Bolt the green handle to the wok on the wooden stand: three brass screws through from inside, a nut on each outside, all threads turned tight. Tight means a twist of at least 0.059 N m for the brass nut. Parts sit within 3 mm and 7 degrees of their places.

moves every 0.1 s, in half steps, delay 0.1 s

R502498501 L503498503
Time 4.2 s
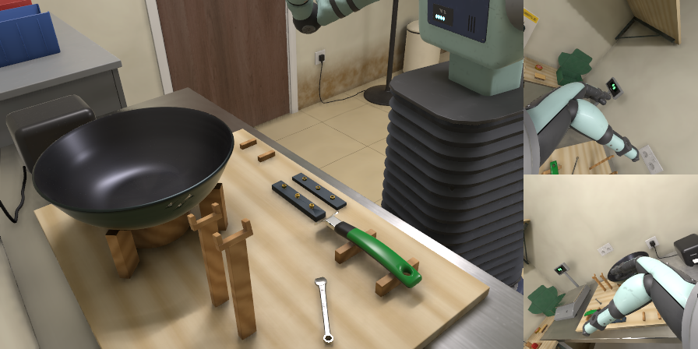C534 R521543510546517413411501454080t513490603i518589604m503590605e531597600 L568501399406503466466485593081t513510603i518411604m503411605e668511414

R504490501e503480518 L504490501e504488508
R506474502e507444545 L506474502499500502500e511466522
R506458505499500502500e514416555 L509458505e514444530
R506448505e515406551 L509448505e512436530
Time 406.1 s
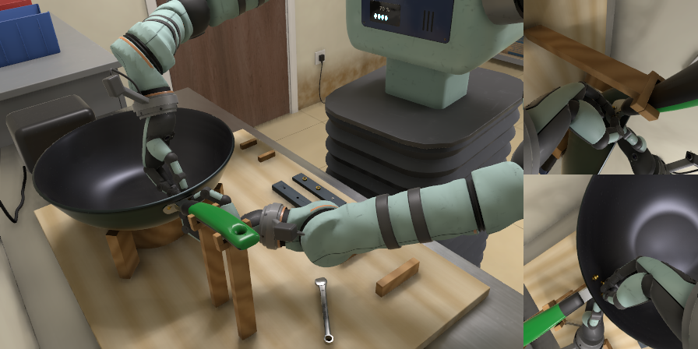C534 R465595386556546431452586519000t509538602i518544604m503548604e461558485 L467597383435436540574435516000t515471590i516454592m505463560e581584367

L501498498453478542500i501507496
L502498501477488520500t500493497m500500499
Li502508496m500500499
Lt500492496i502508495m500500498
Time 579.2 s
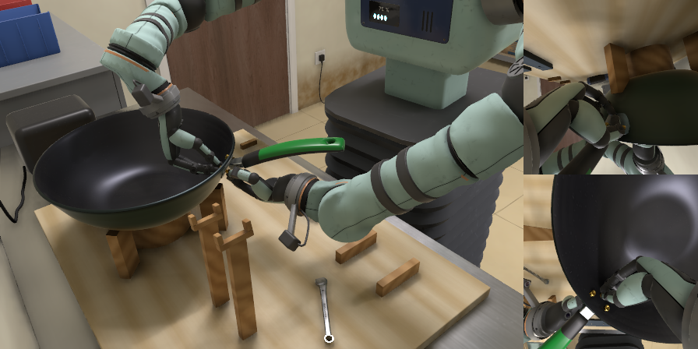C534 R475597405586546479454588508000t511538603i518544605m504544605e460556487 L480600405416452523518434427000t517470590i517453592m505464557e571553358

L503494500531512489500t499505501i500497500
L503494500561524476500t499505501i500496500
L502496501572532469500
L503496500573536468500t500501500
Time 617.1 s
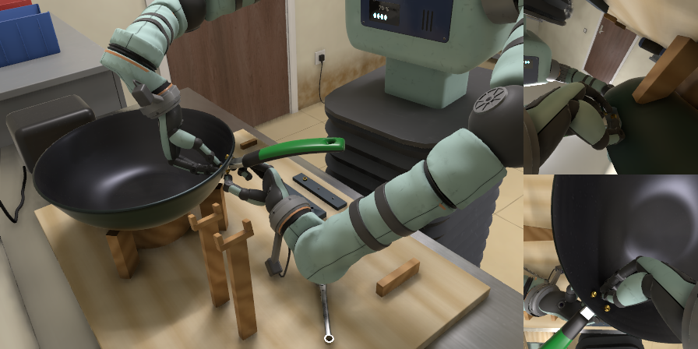C534 R475597405586546479454588508000t511538603i518544605m504544605e460555487 L479599404409466525470512405006t515474591i515447591m506463562e567565365

L504496501t500499500i500501500
Lt500495500i501505500
hold
L503496502i501505500
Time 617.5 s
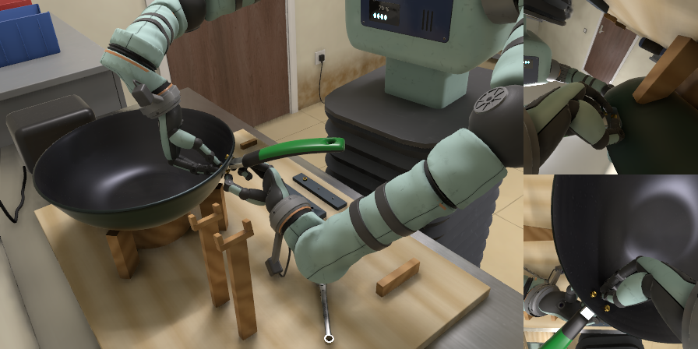C534 R475597405586546479454588508000t511538603i518544605m504544605e460555487 L479599404409466524470512405003t515472591i515450592m506463562e567565365

Lt500497500i500505500
L504496501496496502500t500502500i500505500
L504496501472482514500t500500499i500501499
L502498501444470527500t501496497i501504497m500500499
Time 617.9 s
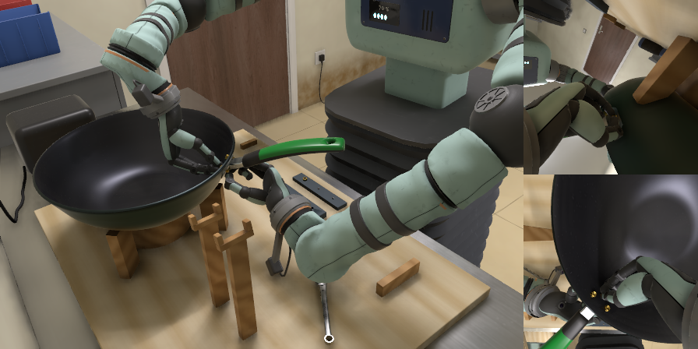C534 R475597405586546479454588508000t511538603i518544605m504544605e460555487 L480599405409466524471511405000t515470591i515454592m506463562e567564364

L502498501430464532500t501494496m500500497e506456482
L502498501427464532500t500497498i500502498
L502500501427468533500t500495498i501504498m500500497
L502500501431472528500i501505498m500500498
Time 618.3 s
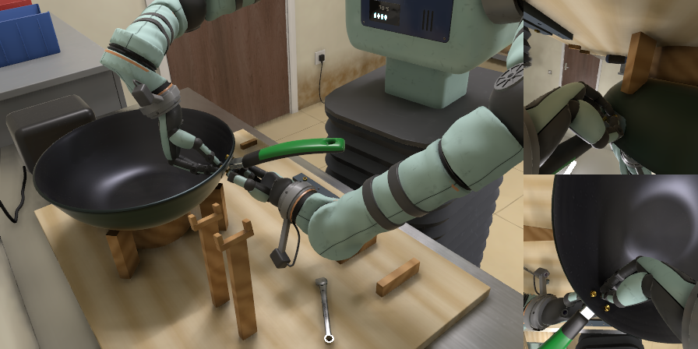C534 R475597405586546479454588508000t511538603i518544605m504544605e460555487 L480599405412456519499461408000t515470590i516454591m506463559e570556360

L503498500457484517500t500494498m500500498
Li501506497m500500498
L502494501496498502500t499493497i501507496m500500497
Lt499492497i501508496
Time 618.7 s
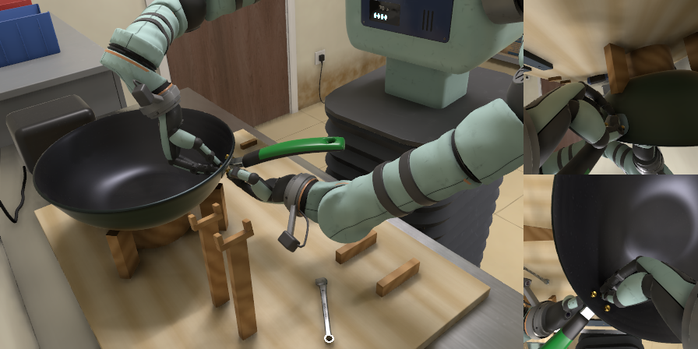C534 R475597405586546479454588508000t511538603i518544605m504544605e460555487 L480600405416452523517434427000t516470590i516453592m506463557e572554358

L503494502500500500500t499492496
Lt499494497i501507496
L502494501t500498499i501502499
Lt500501500i500499500m500500501
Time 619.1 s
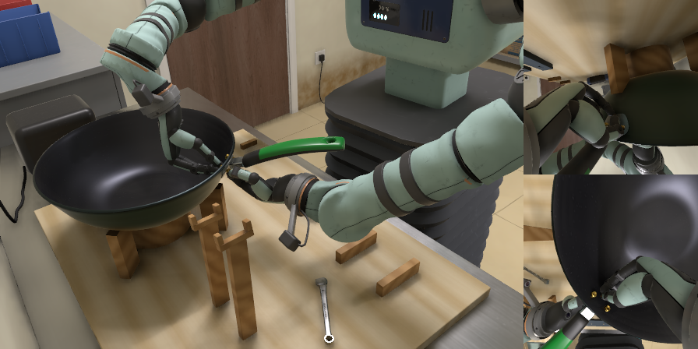C534 R475597405586546479454589508000t511538603i518544605m504544605e460555487 L480600405415452523517434427000t516470590i515453592m506463555e573554358

L502492501t500502500
L500494500506502499500t500503500i500498500
L501494498531512489500t499504500i499497500
L503494500559524475500t499505501i499496500
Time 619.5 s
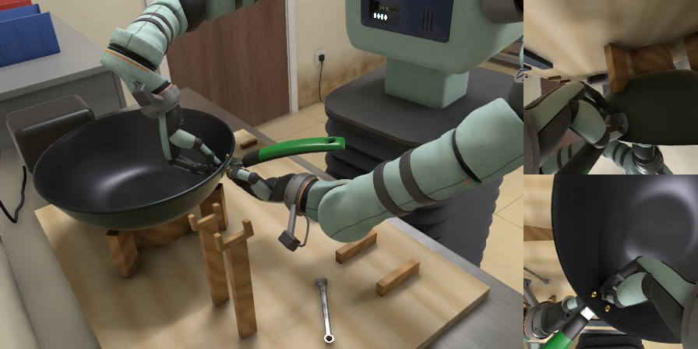C534 R475597405586547479454588508000t511538603i518544605m504544605e460555487 L480599405415452522515438423001t517471590i516452592m506463556e572555359

L503494500572532469500
L503496500571536469500t500501500i500497500
L504496501570538468500t499500500m500500503
L504496498564536469500t499499500i500499500m500500505
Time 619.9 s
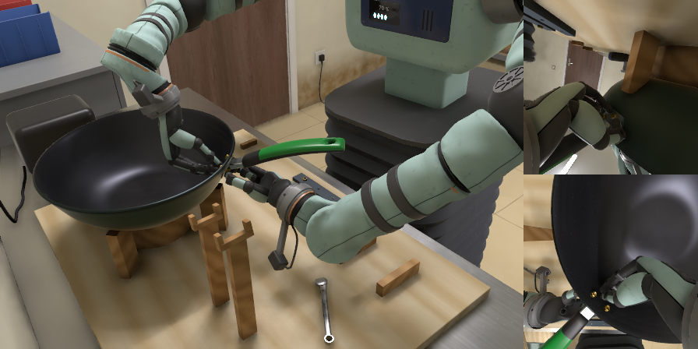C534 R475597405586547479454588508000t511538603i518544605m504544605e460555487 L479599404411459520488479403007t516474591i515448592m506463556e569559361

L504498498540522480500
Lm499500504
L504496501503500500500
hold
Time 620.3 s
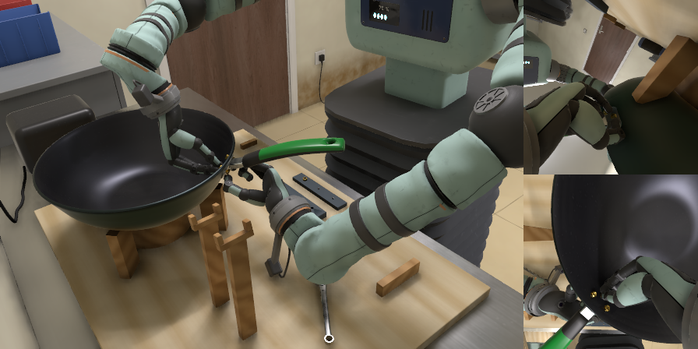C534 R475597405586546479454588508000t511538603i518544605m504544605e460555487 L479599404409466524470512405006t515474591i515447592m506463561e567565365

Lm500500501
hold
hold
hold
